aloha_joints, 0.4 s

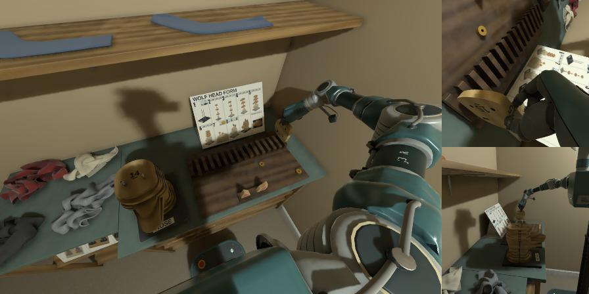R joints 84 71 -108 52 140 -65 -136, 530 -542 176, 41 -17 -90, -1 98 -19, 2, tips 16 34 124, 16 60 125, 6 44 68, -10 40 59, -21 40 54. Torso joints 806. Base. Head -20 53. Camera 123 -33 719, 56 -20 -80, -34 -94 0
[1.459, 1.238, -1.885, 0.912, 2.439, -1.142, -2.368, 0.03, 0.016, 0.034, 0.124, 0.016, 0.060, 0.125, 0.006, 0.044, 0.068, -0.010, 0.040, 0.059, -0.021, 0.040, 0.054, 0.806, 0.000, 0.000, 0.000, -0.351, 0.930]

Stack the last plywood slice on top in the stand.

[1.747, 1.405, -1.975, 1.426, 1.980, -1.026, -1.935, 0.00, 0.017, 0.052, 0.118, 0.019, 0.042, 0.118, 0.006, 0.044, 0.063, -0.010, 0.041, 0.058, -0.021, 0.040, 0.052, 0.806, 0.000, 0.000, 0.000, -0.350, 0.929]
